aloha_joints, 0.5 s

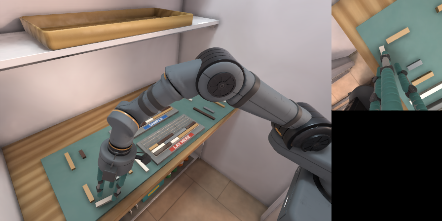R joints 3 -47 54 77 5 39 -77, 568 394 57, 9 29 -95, 98 15 14, 39. Torso joints 750. Camera 256 472 612, 54 -58 -61, -71 -70 4
[0.044, -0.815, 0.947, 1.351, 0.092, 0.678, -1.346, 0.30, 0.750]

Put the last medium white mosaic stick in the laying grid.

[-0.308, -0.454, 1.075, 0.998, -0.299, 1.164, -1.026, 0.30, 0.750]
